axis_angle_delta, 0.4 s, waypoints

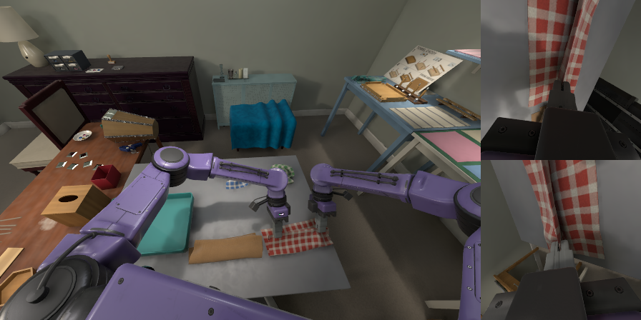R 404 -231 39, -55 -20 -81, 75 29 -59, 3. L 345 -72 40, -55 -21 -81, -75 -31 59, 2. Base. Camera 127 18 669, 64 15 -75, 23 -97 0

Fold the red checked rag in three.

right position: 1.6 0.4 -1.7; rotation: -0.47 0.88 0.13 5.0; gripper: 0.6
left position: 1.1 0.3 -1.9; rotation: -0.29 0.96 0.00 5.0; gripper: 0.0
base: 0.0 0.0 0.0
